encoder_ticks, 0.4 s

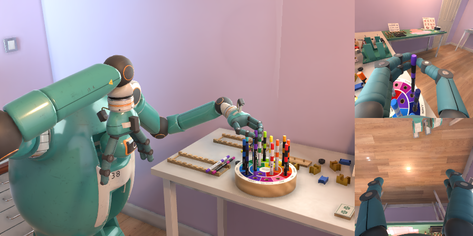R joints 107 77 -60 128 122 -99 0, 303 -189 334, 0 0 -100, 18 98 0, 126, tips 0 -75 146, 12 74 147, -12 74 147. L joints 2 45 29 108 108 -58 38, 455 378 225, 73 -66 -17, -67 -74 -1, 7, tips 0 12 146, 12 -12 147, -12 -12 147. Torso joints 478. Base. Camera 829 -924 764, -44 84 -33, 89 45 -5
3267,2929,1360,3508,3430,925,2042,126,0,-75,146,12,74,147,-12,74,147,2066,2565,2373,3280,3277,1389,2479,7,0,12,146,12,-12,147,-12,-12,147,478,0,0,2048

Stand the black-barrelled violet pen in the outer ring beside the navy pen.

3267,2929,1360,3508,3431,925,2043,126,0,-75,146,12,74,147,-12,74,147,2063,2569,2364,3281,3262,1391,2473,0,0,4,142,12,-7,145,-12,-5,145,478,0,0,2048
